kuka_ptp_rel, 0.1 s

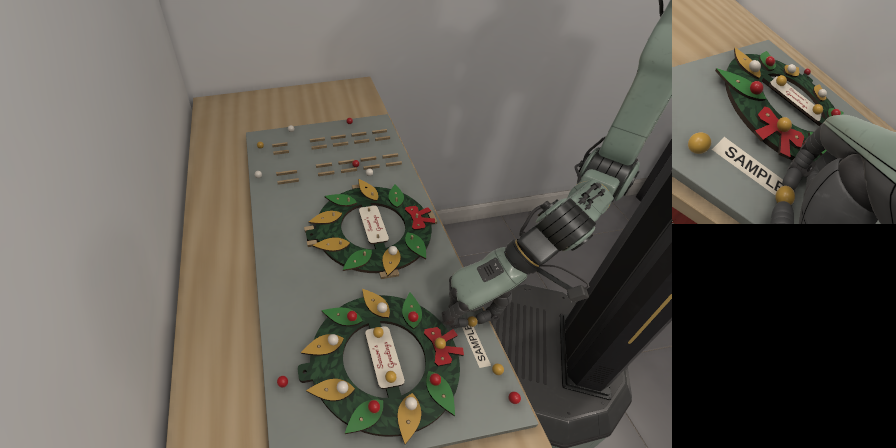R joints -66 -3 117 -23 -83 35, 320 392 871, 2 1 -100, 88 47 2, 6, tips 22 38 128, 24 73 129, 8 53 79, -14 49 71. Torso joints 688. Base. Camera 410 901 1636, 23 -65 -72, -95 -30 -3

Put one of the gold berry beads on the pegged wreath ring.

PTP_REL {A1 0.09, A2 0.35, A3 0.70, A4 0.10, A5 -0.93, A6 -0.48}
GRIP(0.0)
SET_middle({middle_x 0.0, middle_y 1.0, middle_z -1.7})
SET_ring({ring_x 0.0, ring_y 0.9, ring_z -2.0})
